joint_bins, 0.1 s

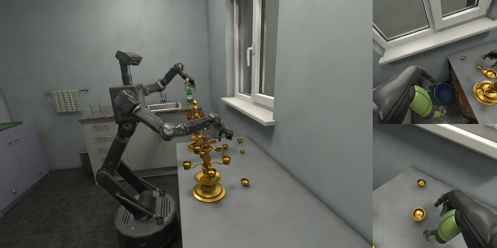R joints 47 18 -30 62 45 -60 15, 655 -148 91, -5 34 -94, 99 10 -2, 42, tips 15 8 124, 15 86 126, 7 44 74, -10 40 66, -21 39 60. L joints 91 62 -57 104 88 -91 57, 476 260 413, -12 -36 -92, -98 -11 17, 41, tips 15 -8 124, 15 -85 126, 6 -44 74, -10 -40 66, -21 -39 59. Torso joints 456. Base. Camera 333 -1309 572, 5 96 -28, 99 -8 -8

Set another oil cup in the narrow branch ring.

130 122 127 118 128 133 125 111 128 128 128 128 128 128 128 128 128 128 128 128 128 128 128 128 128 128 128 128 128 128 110 128 128 128 128 128 128 128 128 128 128 128 128 128 128 128 128 128 128 128
